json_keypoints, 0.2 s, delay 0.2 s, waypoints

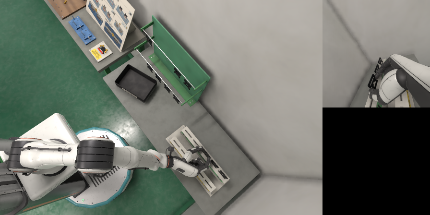R 654 -439 101, 90 -4 -44, -4 -100 1, 23, tips 22 35 176, 22 97 177, 9 62 98, -14 58 87, -30 57 79. Base. Camera 434 -340 1186, 18 22 -96, 79 -61 0
{"arm": {"points": [546.5, -434.0, 153.6, 654.9, -417.4, 100.5, 653.3, -460.1, 101.1], "thumb": [22.0, 35.1, 175.7], "index": [21.8, 96.5, 176.9], "middle": [9.4, 61.8, 98.1], "ring": [-14.0, 57.6, 87.3], "little": [-30.1, 56.8, 78.9]}, "base": [0.0, 0.0, 0.000]}

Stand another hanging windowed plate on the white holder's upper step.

{"arm": {"points": [516.9, -423.8, 158.1, 625.0, -404.0, 104.5, 623.5, -450.6, 104.6], "thumb": [21.1, 32.8, 176.9], "index": [20.8, 100.1, 178.0], "middle": [9.3, 60.1, 102.7], "ring": [-13.9, 57.0, 93.1], "little": [-30.3, 56.8, 82.6]}, "base": [0.0, 0.3, -0.001]}
